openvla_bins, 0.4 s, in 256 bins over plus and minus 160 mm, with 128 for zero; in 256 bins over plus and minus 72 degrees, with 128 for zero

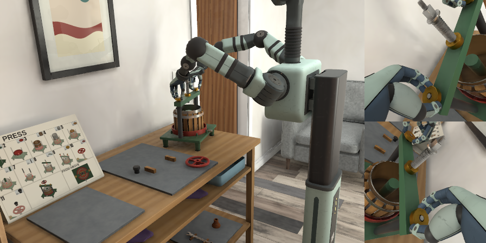R 74 -187 1830, 6 95 29, -91 17 -38, 26, tips 12 20 104, 19 57 105, 5 59 104, -9 34 52. L -17 -119 1626, 5 95 29, 64 20 -74, 26, tips 14 -20 104, 20 -58 105, 5 -59 104, -9 -34 52. Base. Camera 643, -5 -95 -30

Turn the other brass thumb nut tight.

128 128 128 133 201 150 37 127 113 135 129 136 130 128 136 132 128 129 126 128 129 127 131 201 150 39 125 143 135 129 119 131 129 121 130 128 128 126 128 128 128
